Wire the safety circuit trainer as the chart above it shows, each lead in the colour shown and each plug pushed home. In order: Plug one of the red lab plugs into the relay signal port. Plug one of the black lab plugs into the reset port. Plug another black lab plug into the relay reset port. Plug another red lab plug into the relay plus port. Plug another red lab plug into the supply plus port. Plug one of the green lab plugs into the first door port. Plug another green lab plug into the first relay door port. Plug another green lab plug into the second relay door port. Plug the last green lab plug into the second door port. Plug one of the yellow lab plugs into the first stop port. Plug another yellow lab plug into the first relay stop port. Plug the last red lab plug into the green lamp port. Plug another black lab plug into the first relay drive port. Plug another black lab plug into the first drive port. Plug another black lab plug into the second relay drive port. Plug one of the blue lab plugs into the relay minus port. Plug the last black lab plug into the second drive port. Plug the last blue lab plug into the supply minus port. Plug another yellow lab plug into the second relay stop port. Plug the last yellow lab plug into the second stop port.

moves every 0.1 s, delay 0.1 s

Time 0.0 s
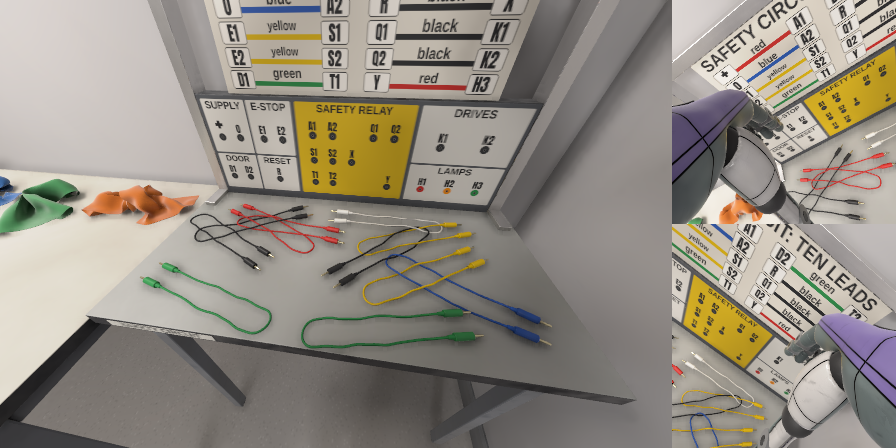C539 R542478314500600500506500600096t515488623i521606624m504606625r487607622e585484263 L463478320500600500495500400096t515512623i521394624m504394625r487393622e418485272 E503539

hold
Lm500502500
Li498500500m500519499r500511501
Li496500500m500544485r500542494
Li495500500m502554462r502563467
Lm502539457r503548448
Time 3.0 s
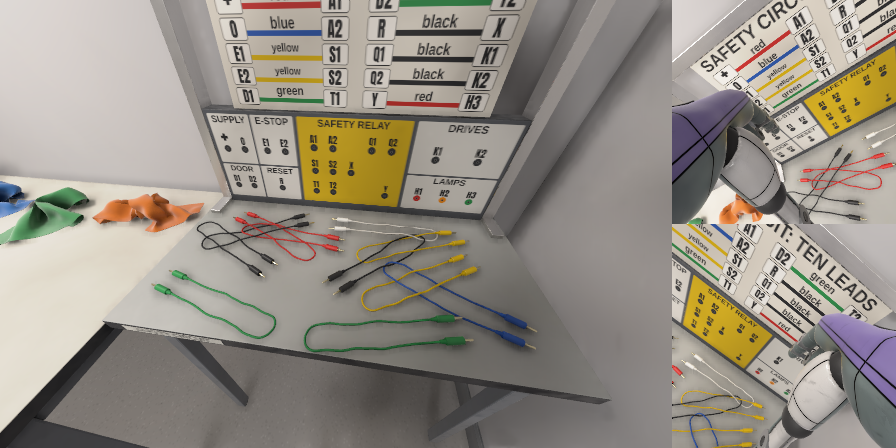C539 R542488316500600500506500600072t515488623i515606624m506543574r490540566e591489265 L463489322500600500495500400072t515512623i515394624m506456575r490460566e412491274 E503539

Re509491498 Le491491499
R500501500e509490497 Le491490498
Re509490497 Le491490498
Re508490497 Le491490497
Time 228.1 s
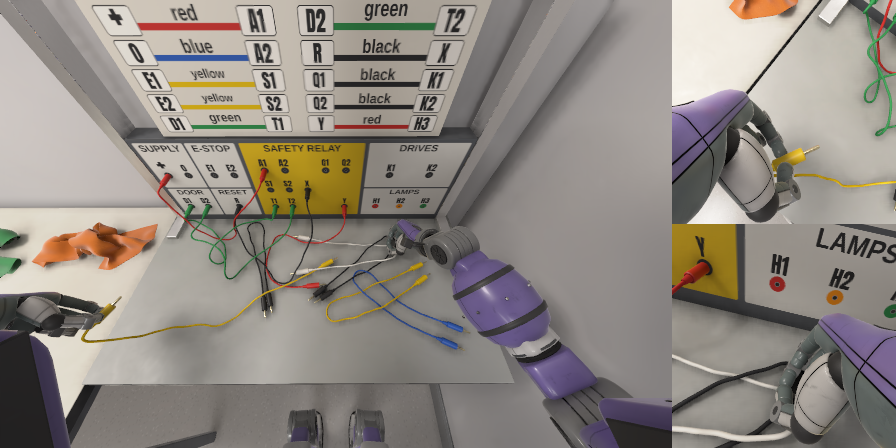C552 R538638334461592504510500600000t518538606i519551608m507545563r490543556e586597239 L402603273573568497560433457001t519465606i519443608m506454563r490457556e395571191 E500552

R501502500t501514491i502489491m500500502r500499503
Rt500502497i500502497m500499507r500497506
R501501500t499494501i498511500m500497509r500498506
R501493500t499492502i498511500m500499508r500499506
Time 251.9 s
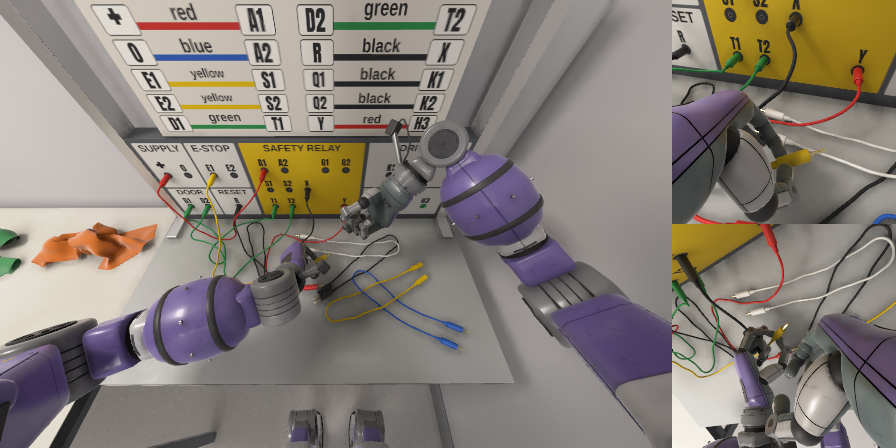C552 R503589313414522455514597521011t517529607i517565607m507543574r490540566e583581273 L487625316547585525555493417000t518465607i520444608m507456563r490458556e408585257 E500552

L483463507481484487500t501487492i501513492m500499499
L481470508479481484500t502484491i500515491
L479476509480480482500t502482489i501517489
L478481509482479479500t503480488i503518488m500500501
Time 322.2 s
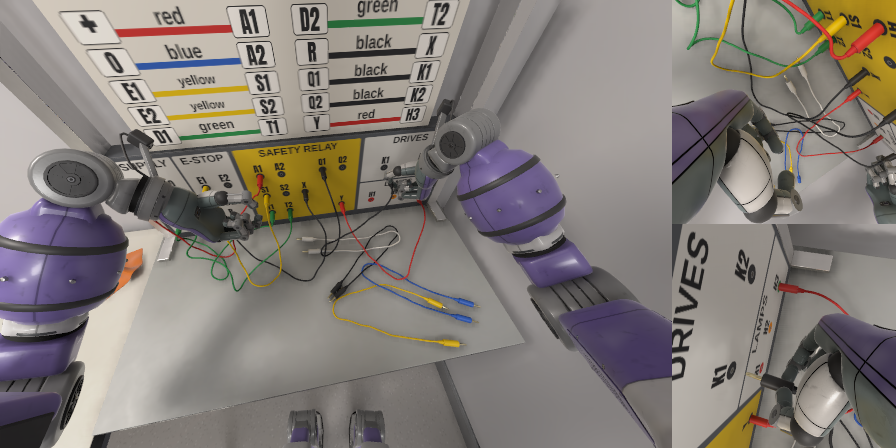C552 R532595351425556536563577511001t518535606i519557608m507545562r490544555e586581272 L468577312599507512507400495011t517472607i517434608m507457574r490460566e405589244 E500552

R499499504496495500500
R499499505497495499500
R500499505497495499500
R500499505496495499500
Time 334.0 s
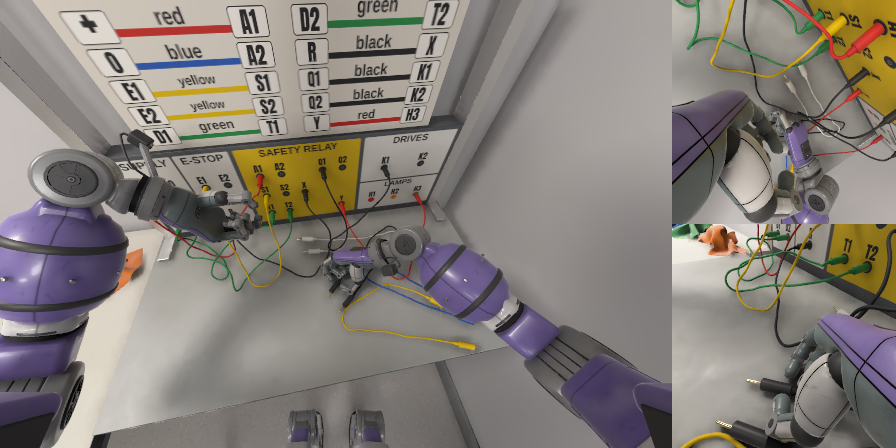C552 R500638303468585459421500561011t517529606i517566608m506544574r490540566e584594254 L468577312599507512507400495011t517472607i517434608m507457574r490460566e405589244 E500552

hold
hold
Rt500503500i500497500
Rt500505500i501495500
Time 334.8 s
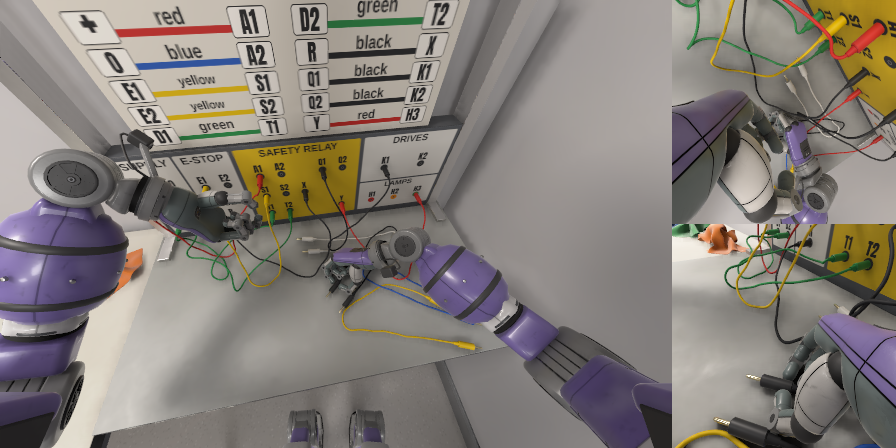C552 R501638303468585459421500561004t518533606i518561608m506544574r490540566e584594254 L468577312599507512507400495011t517472607i517434608m507457574r490460566e405589244 E500552

Rt500499500i500499500
Rt501508496i502491495m500500498r500500498
Rt502516491i504484490m500500497r500500497
Rt502518491i503484490m500500497r500500497
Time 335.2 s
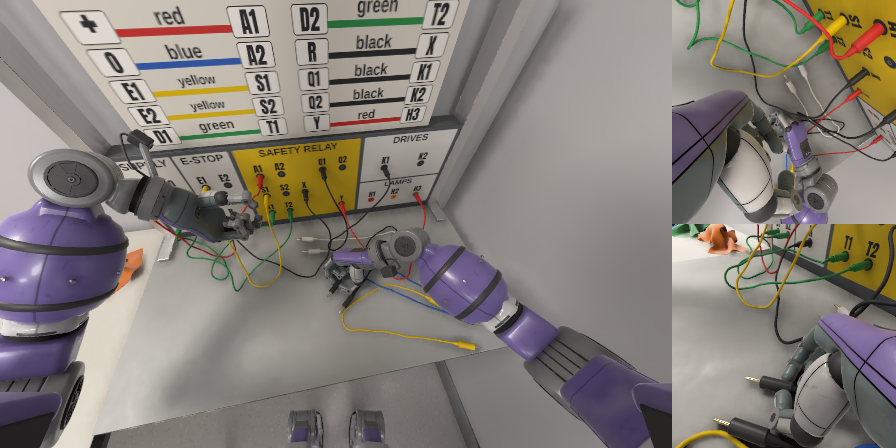C552 R501638303468585459421500561001t518534606i519556607m506544573r490540565e584594253 L468577312599507512507400495011t517472607i517434608m507457574r490460566e405589244 E500552

Rt501513494i502488493m500500497r500500497
Rt501509496i502492496m500500497r500500497
Ri500491495m500500497r500500497
Rt501510494m500500497r500500497
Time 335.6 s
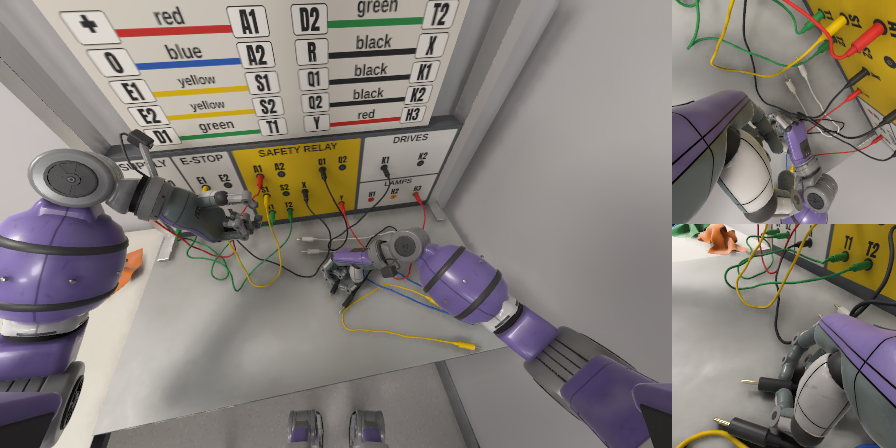C552 R500638303468585459421500561000t517535606i521556608m506544569r490540561e584594254 L468577312599507512507400495011t517472607i517434608m507457574r490460566e405589244 E500552

R500501500t501509495m500500497r500501497
Rm500500497
Rm500500497r500501498
R501498500t501512494i502488493m500501498r500501499
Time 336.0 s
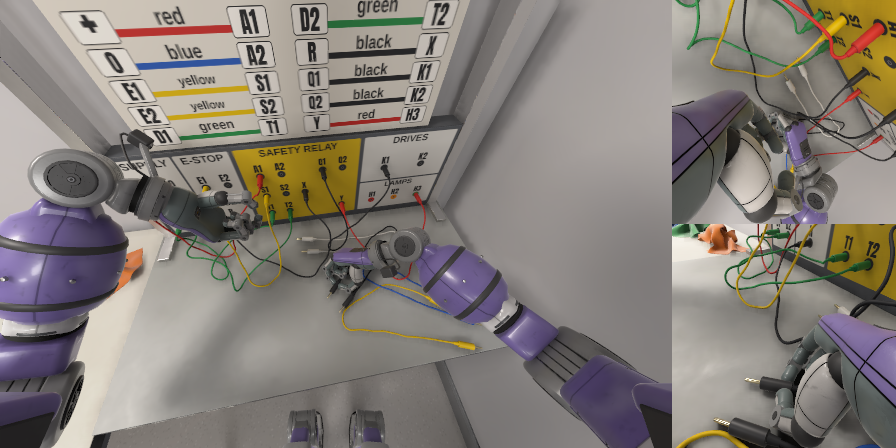C552 R500638303468585459421500561000t517535606i519556607m506544565r490541557e584594254 L468577312599507512507400495011t517472607i517434608m507457574r490460566e405589244 E500552

R503489500500501499500t502514493i503486492r500501499
R506479501500502498500t502513493i501488492m500501499r500501499
R512470502498505497500t502509495i499492495m500501499r500501499
R518466503495509494500t502511494i502489493
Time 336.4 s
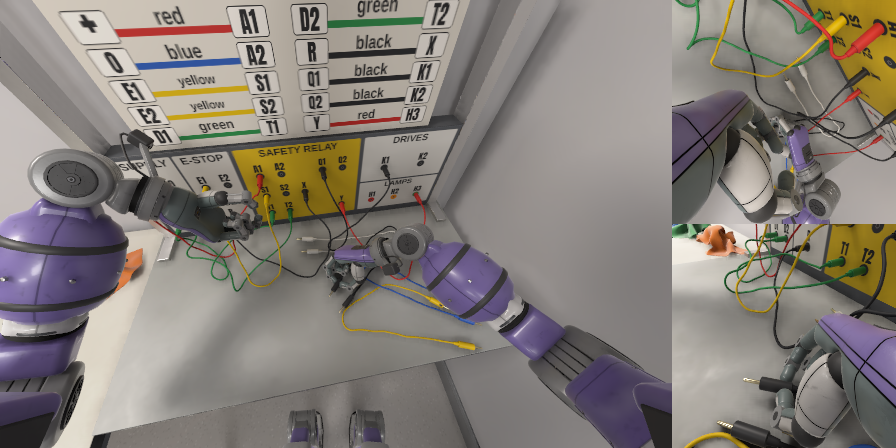C552 R502634303469586459422501562001t517535606i519556608m506545563r490542556e586592254 L468577312599507512507400495011t517472607i517434608m507457574r490460566e405589244 E500552

R523470503492513491500t502513493i503487492
R527475503489517489500t502515492i503486491
R527479503487519488500t502517490i504484489
R526480503486521488500t502519489i504482487e514484507
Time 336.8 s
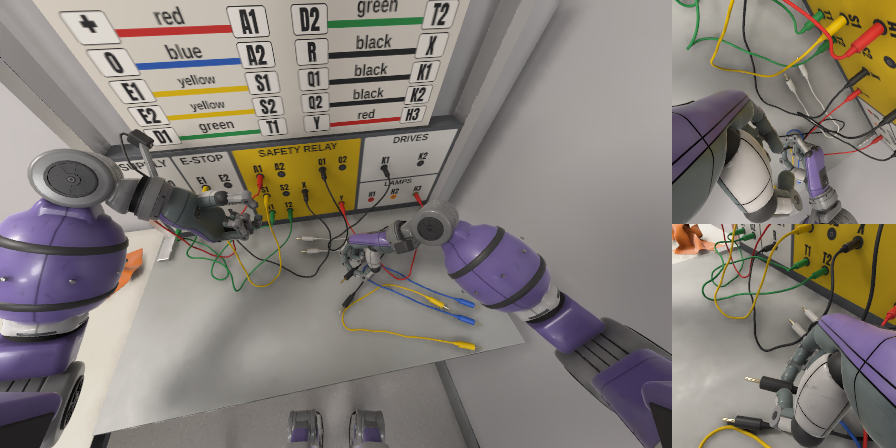C552 R511621304471585456436517575001t517535606i519556608m506545562r490543556e593587255 L468577312599507512507400495011t517472607i517434608m507457574r490460566e405589244 E500552

R522479502487523490500t502519488
R518478502487524491500
R512476503488524492500
R508474503489525493500
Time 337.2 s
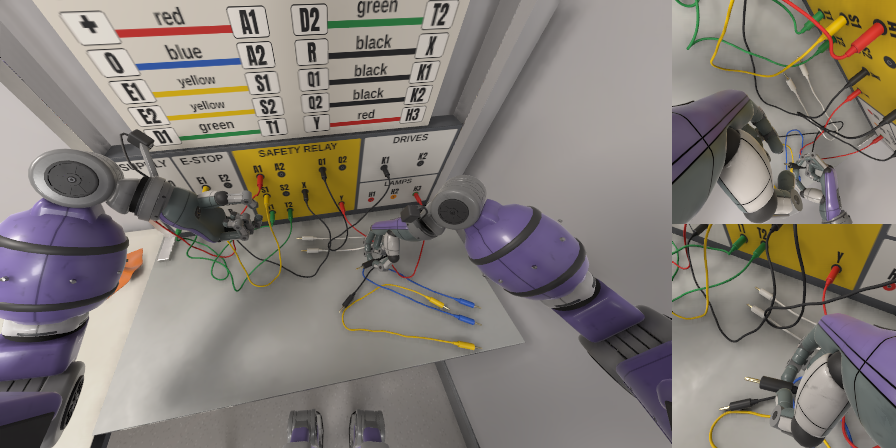C552 R522610305467579449472543586001t517535606i519556608m506545562r490543556e598580259 L468577312599507512507400495011t517472607i517434608m507457574r490460566e405589244 E500552

R504472504489526495500
R501474505490526496500
R498476506491527498500
R495477508492528499500e497489517
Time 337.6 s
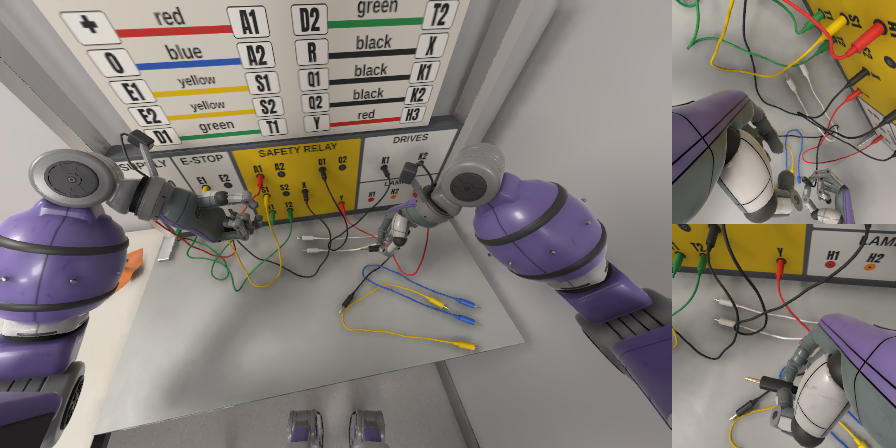C552 R523599307453575454510557582001t517535606i519556608m506545562r490543556e596578265 L468577312599507512507400495011t517472607i517434608m507457574r490460566e405589244 E500552

R493481510493527501500e502482517
R492483511493528502500t501519489i504481486e500485515
R491486513494529503500e495493512
R490490515495529504500e496493511
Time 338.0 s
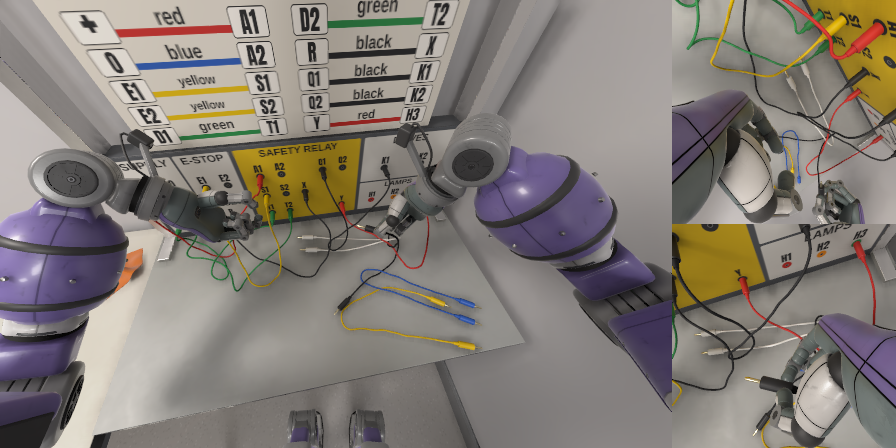C552 R519590312435570470540565565001t516535606i519556608m506545562r490543556e595573271 L468577312599507512508400495011t517472607i517434608m507457574r490460566e405589244 E500552

R490493517497528505500e494496509
R489494518498528505500e489503508
R487497519499529506500
R487499521499529506500
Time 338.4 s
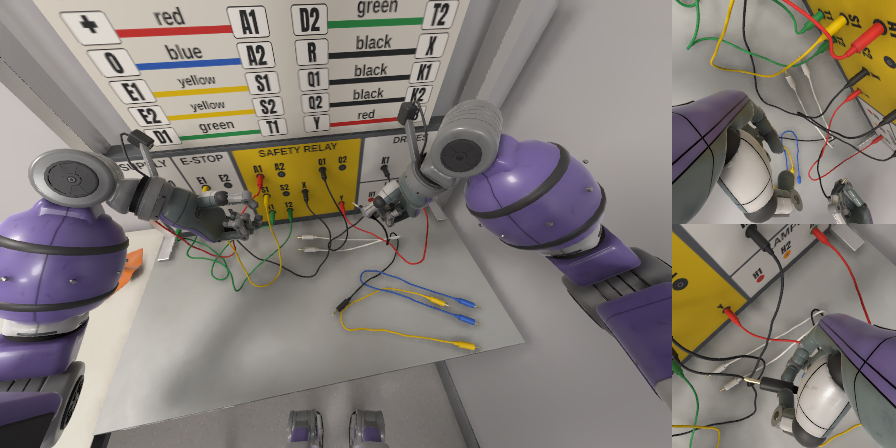C552 R514587321423564498557571541001t516535606i519556608m506545562r490543556e591573275 L468577312599507512508400495011t517472607i517434608m507457574r490460566e405589244 E500552

R487501524500527505500
R486503528501526505500
R486506533501523504500
R488508535501517503500
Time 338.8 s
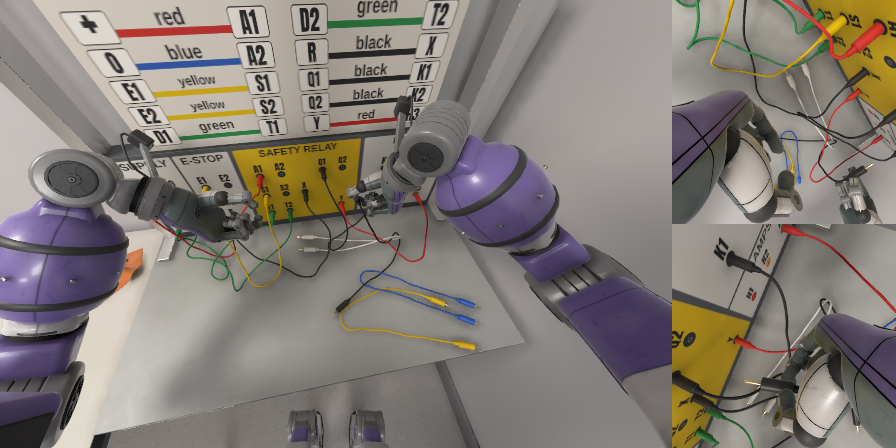C552 R508588333423557528563576516000t515535606i519556608m506545562r490543556e580577279 L468577312599507512508400495011t517472607i517434608m507457574r490460566e405589244 E500552

R492509532501507501500
R496509526501500499500
R499505514
R501502505500499500500
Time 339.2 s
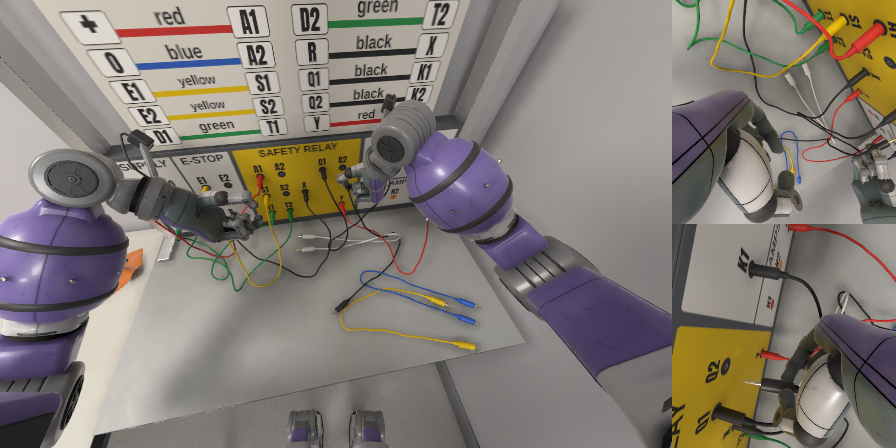C552 R505591346426556536563577511001t514535606i519556608m506545562r490543556e575576282 L468577312599507512508400495011t517472607i517434608m507457574r490460566e405589244 E500552

Rt502514493i503484489
Rt501509495i502488492m500500499r500501499
Rt501507496i502490493
R500501501498501499500i501491494
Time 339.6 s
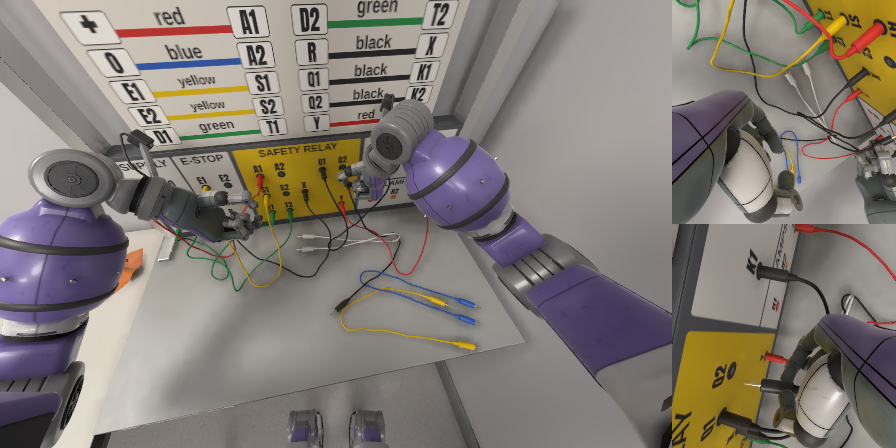C552 R505591346425556535563577511001t514535606i520556608m506545562r490543555e575576282 L468577312599507512508400495011t517472607i517434608m507457574r490460566e405589244 E500552

R500501503496502499500i499492495m500500501r500500501
R499501504496503500500
R499500503496503500500
R500500503495502499500t502507496i502490493r500499500
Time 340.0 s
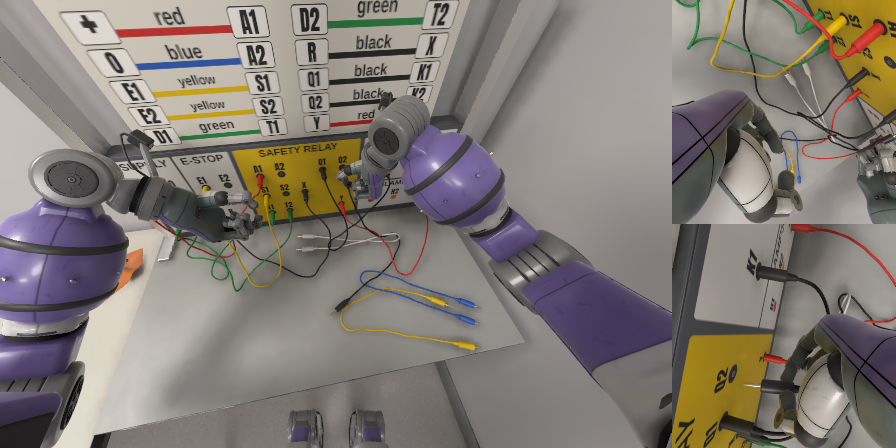C552 R505592347427558535564577506001t514535606i519556608m506545562r490544555e573576283 L468577312599507512507400495011t517472607i517434608m507457574r490460566e405589244 E500552

R500500503495502499500
R499500504496502499500
R499499504496502499500
hold
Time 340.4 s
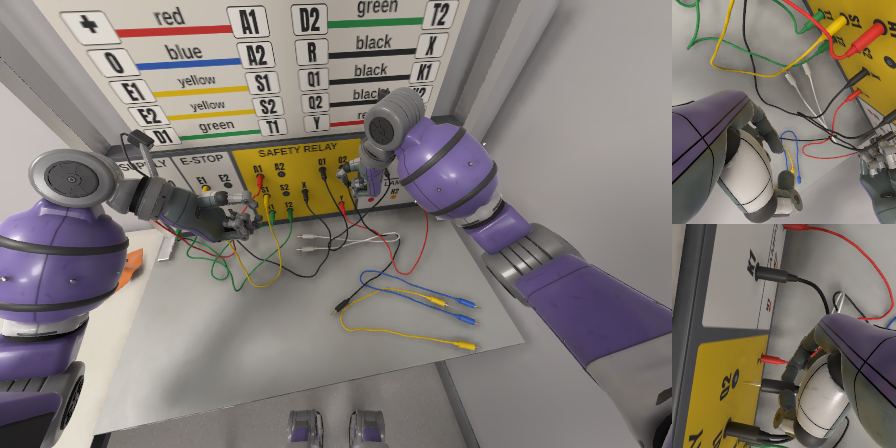C552 R505592349429562533565576498001t514535606i519556607m506545563r490543556e570574286 L468577312599507512507400495011t517472607i517434608m507457574r490460566e405589244 E500552

R500500501
hold
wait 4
R501501501
R500501503
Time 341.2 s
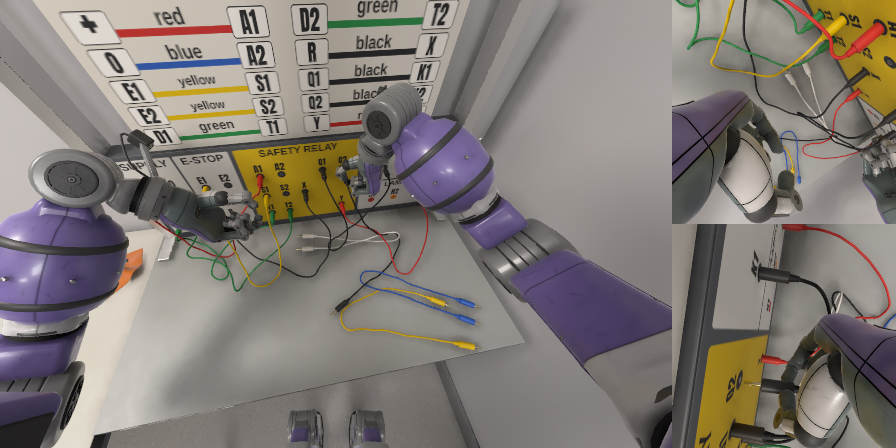C552 R505592349429562533565576497001t514535606i519556607m506545563r490543556e570573286 L468577312599507512507400495011t517472607i517434608m507457574r490460566e405589244 E500552

R499500504
R499499504
R500500504
R500500504
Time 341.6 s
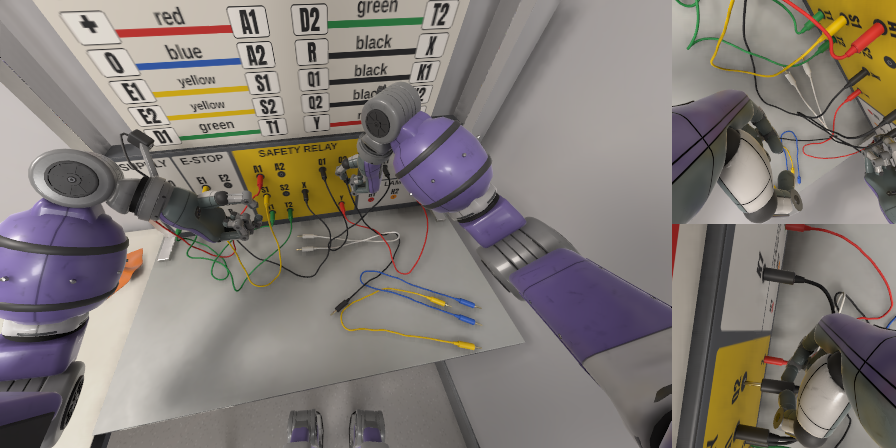C552 R505592351429563532565576497001t514535606i519556607m506545563r490543556e569573287 L468577312599507512507400495011t517472607i517434608m507457574r490460566e405589244 E500552

hold
R499499501
hold
Rt502509496i502489493
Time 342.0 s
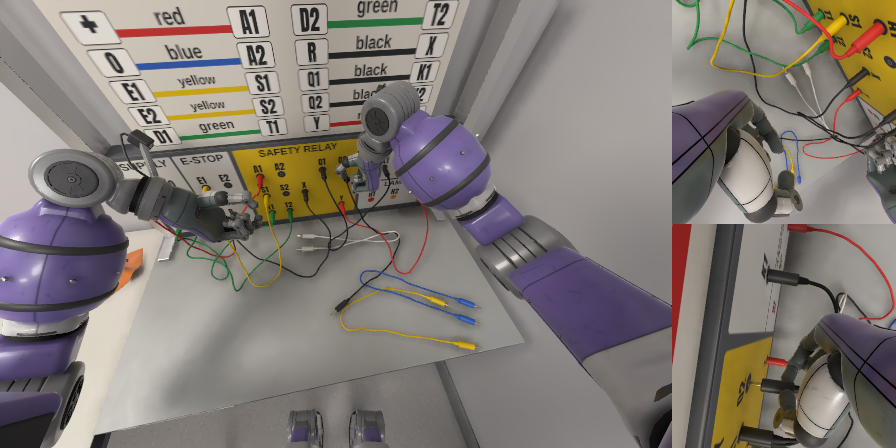C552 R504592352429563532565576497001t514535606i519556607m506545563r490543556e568573287 L468577312599507512507400495011t517472607i517434608m507457574r490460566e405589244 E500552

Rt503511494i503487491
Rt502513494i501486491
Rt502514493i501486491
R499500501501501500500t502509496i501489493
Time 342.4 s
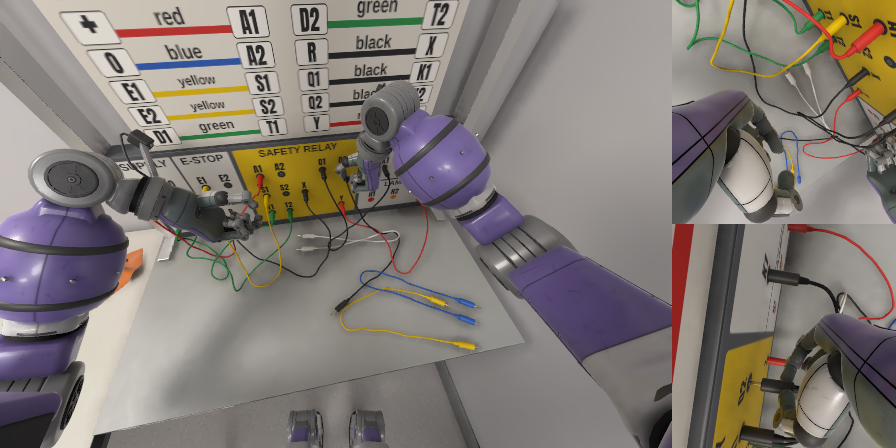C552 R504592352429563533565576497001t514535606i520556608m506545563r490543556e568573287 L468577312599507512507400495011t517472607i517434608m507457574r490460566e405589244 E500552

R499499501t502507497i501490494
R499498502t502509495i500489493
R498498504501500500500t503511494i499488492
R498500506501500500500t503509496i501489493
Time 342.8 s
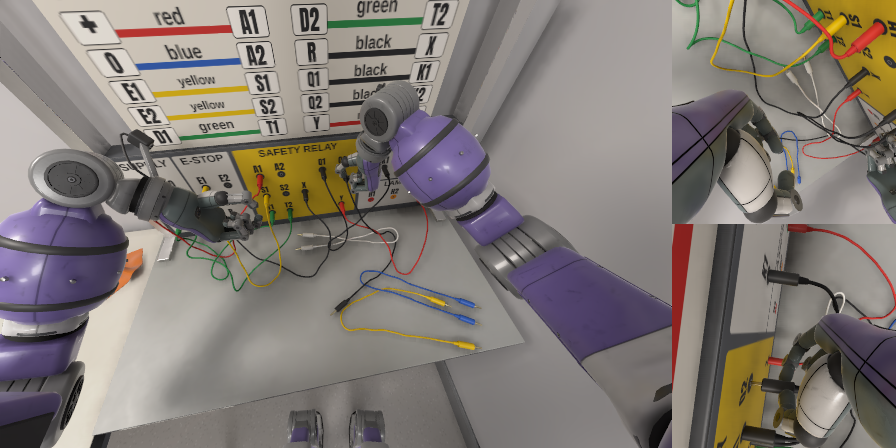C552 R504592352429562534565576497001t514535606i520556608m506545563r490543556e568572288 L468577312599507512507400495011t517472607i517434608m507457574r490460566e405589244 E500552

R499500507t504511495i503486491
R499500507t504513493i504485489
R499500507t504515492i504483488
R499500508t504517491i504481486
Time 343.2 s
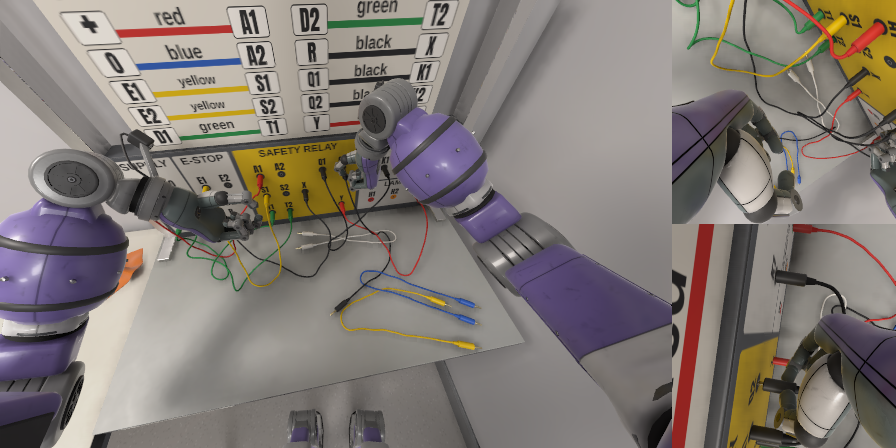C552 R504592354429562534565576497001t514535606i519556608m506545563r490543556e567572288 L468577312599507512508400495011t517472607i517434608m507457574r490460566e405589244 E500552

R499500509t505518490i504481485
R499500509t506517491
hold
hold
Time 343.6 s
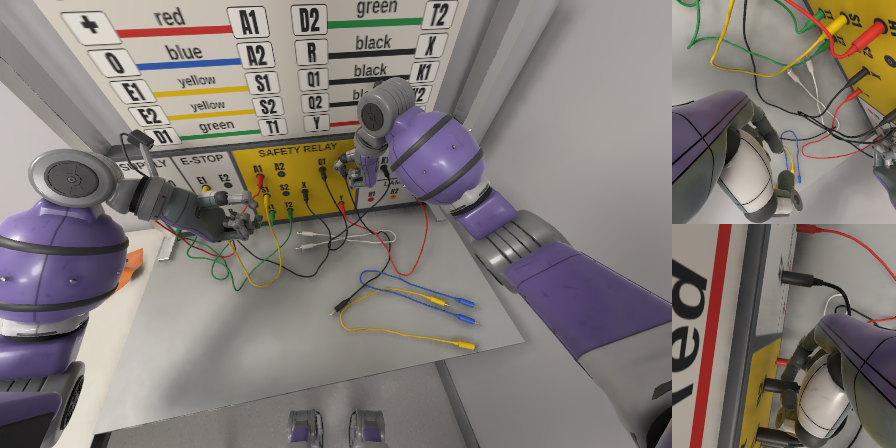C552 R504592356429562534565576497000t513536605i519556607m506545563r490543556e566571289 L468577312599507512508400495011t517472607i517434608m507457574r490460566e405589244 E500552

R500499502500500500500t503511495i502488492 L500500501
R501499498t500502499i500497499 L503500500501500500500
R501499495t500499500i500501500 L511501497503503503500
R501498492t500498500i500501500 L521503493504507506500
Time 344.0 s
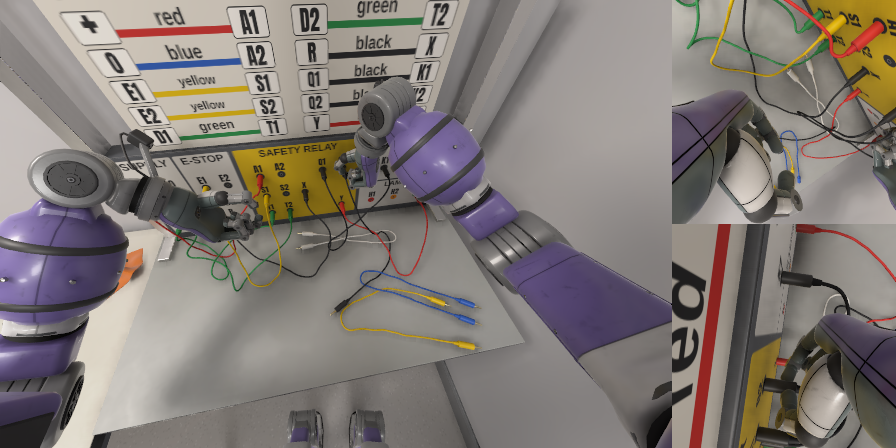C552 R504591355429562534565576497001t513535606i519557608m506545563r490543556e567572288 L469577311599507512508400494011t517472607i517434608m507457574r490460566e405589244 E500552

R502497487499500499500t500498499i500502499 L532504489507511509500
R503496485t500497500 L541506486509514512500
R505495484500500499500t501494501i499507499m500499503r500499503 L547507484511516513500
R507494484t503496501i499507500m500498507r500499505 L552508484513518513500e519498532
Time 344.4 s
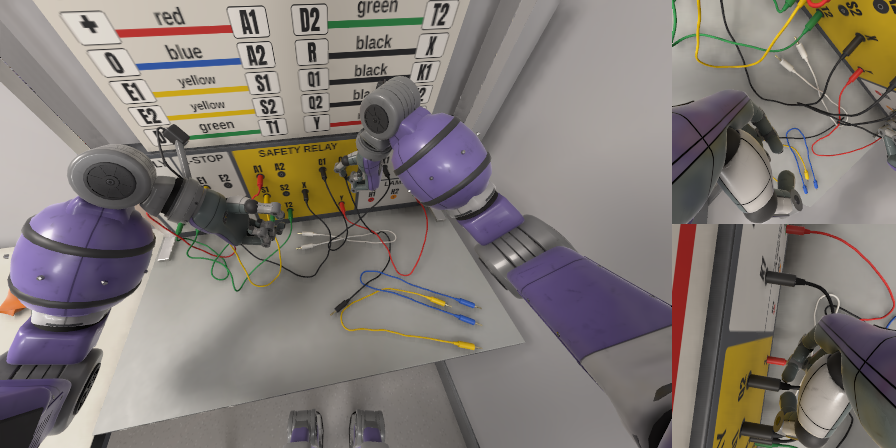C552 R505590350430563534566575496006t513532605i519560607m506545563r490543556e569573287 L484580306598522496521404480011t517472607i517434608m507457574r490460566e410589253 E500552

R510492486500499501500t503498501i499505501m500498507r500499505 L554510484515519513500e521494535
R513491489500498503500t503500501m500500507r500499506 L552513486516519513500e526496533
R516490492500497505500t502500500m500500505r500499505 L552515488518520512500
R517490495500496506500r500499504 L550517490518520511500
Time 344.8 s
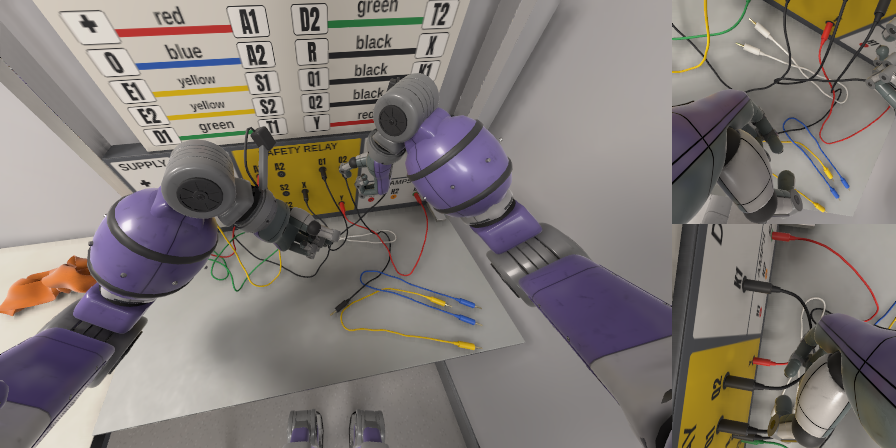C552 R509587344429561534565576498011t516529607i518566608m506543571r490541562e574574284 L504584299589541478528415456011t517472607i517434608m507457574r490460566e418587264 E500552

R519489497500495507500 L550519491519521510500
R520489499500495508500 L547521493520521509500
R520490499499495509500 L546523495521521508500
R519491499499494509500 L545525498521520506500
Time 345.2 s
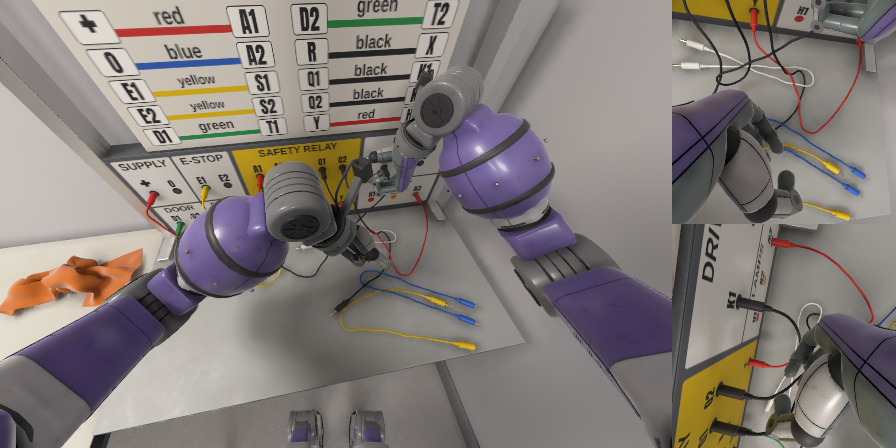C552 R517581342419552528555584502011t517529606i518566608m506543574r490540566e583574279 L527595295570564467519439423011t517472607i517434608m507457574r490460566e437587275 E500552

R520493498500494509500 L545528499521521504500e525498508
R519495496500494509500 L543529499521520503500e522498505
R518497493500493510500 L544532500521520501500e523501502
R517500490499493511500 L545534501521520499500e523503499
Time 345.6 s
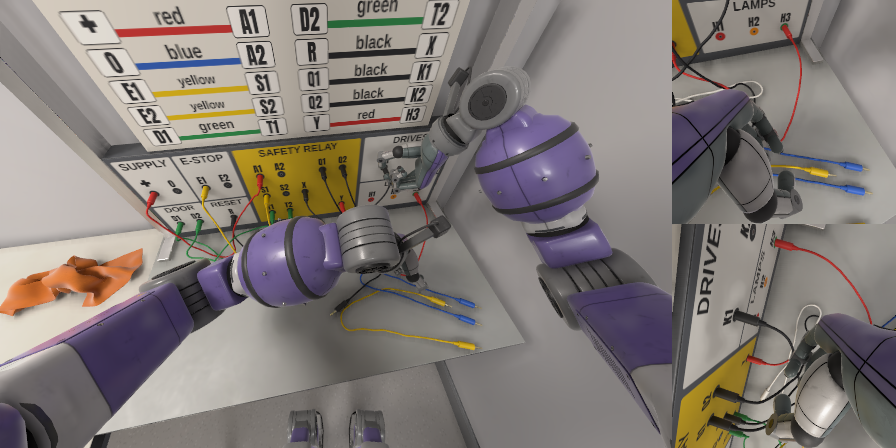C552 R525578341411541520543590506011t517529606i518566608m506543574r490540566e589575274 L545607294555578470495467406011t517472607i517434608m507457574r490460566e447587278 E500552

R517505486498492511500 L547537500520518498500e526505497
R515506482498492511500 L547537500518516497500
R513508481498493511500 L540533499513512497500
R510508483499494509500 L532527499509509497500
